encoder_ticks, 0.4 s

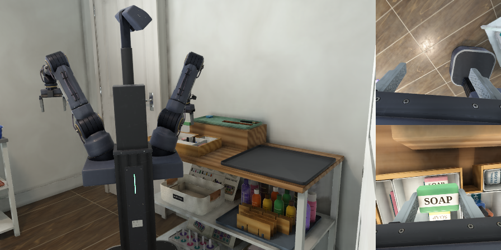R joints 25 16 14 106 -37 53 58, 431 -361 142, 10 -12 -99, -76 -65 0, 65. L joints 19 9 -3 82 -18 82 -20, 400 437 275, 0 0 -100, 0 -100 0, 110. Torso joints 484. Base. Camera -1534 2 552, 96 -18 -21, -19 -98 -2
2335,2226,2211,3249,1632,2654,2705,65,2260,2146,2015,2987,1839,2978,1821,110,484,0,0,2048

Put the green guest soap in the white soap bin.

2281,2321,2208,3356,1495,2535,2927,57,2260,2147,2014,2987,1839,2978,1821,110,484,0,0,2048
